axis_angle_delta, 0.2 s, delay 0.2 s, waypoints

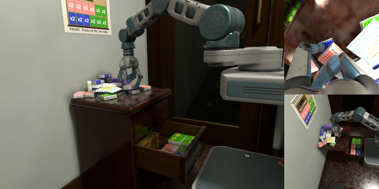R 663 -19 603, -1 0 -100, 100 -1 -1, 63, tips 0 -41 158, -23 0 97, 0 41 158, 15 0 129. Base. Camera 45 853 793, 52 -83 -23, -85 -52 -4

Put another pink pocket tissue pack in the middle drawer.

position: 0.0 0.0 -0.3; rotation: -0.19 -0.89 0.43 0.2; gripper: 4.1; thumb: 0.0 1.5 0.0; index: -0.1 0.0 0.1; middle: 0.0 -0.9 0.1; ring: 0.3 0.0 -0.2
base: 0.0 0.0 0.0
